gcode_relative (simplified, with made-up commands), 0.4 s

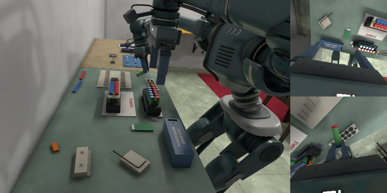R 334 -266 84, -28 12 -95, -44 -90 1, 17. L 378 175 239, 0 0 -100, 0 -100 0, 110. Base. Camera 488 665 417, -16 -87 -46, -99 12 11

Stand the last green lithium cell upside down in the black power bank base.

T1 G91 G1 X15.1 Y102.8 Z29.8 A14.6 B27.6 C6.6 S10.1
